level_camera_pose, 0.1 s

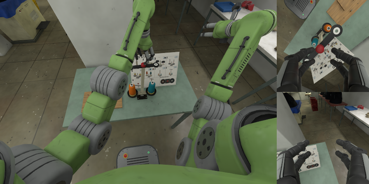R 392 308 571, 8 53 85, 100 0 -9, 71, tips 19 -43 146, 18 44 146, -18 44 147, -18 -44 147. L 25 421 494, 3 100 7, -75 -3 66, 44, tips 18 30 146, 18 -30 147, -18 -30 147, -18 30 146. Base. Camera 837, 0 85 53, 100 0 0
R598577393508553585600500491071t500500500i500500500m500500500r500500500 L506605374503600507425497566044t500500500i500500500m500500500r500500500 B500500500

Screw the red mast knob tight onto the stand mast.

R598577393508553585600499491071 L498603371509597521425493565044t500501500i500499500m500501500
